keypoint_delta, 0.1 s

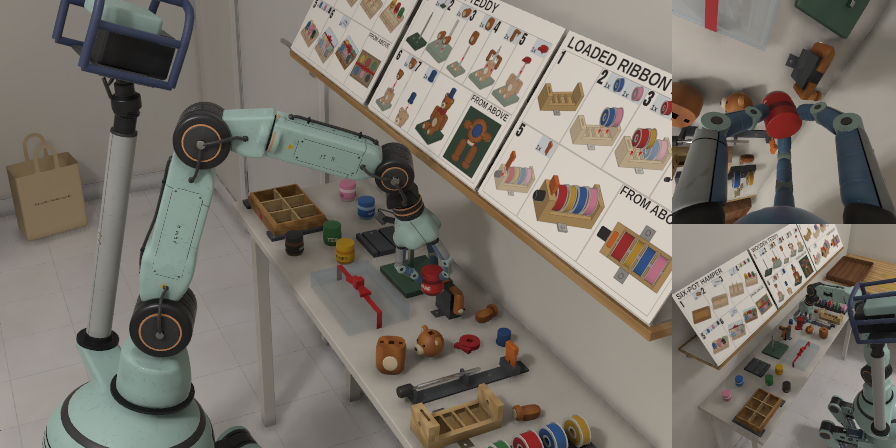R 187 920 1466, 33 94 9, 90 -34 27, 37, tips 0 -27 147, 22 12 146, -23 14 147. Base. Camera 1065, 0 48 87, 100 0 0

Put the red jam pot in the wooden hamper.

R474503546511496505483507503t500514495i484492493m517489492
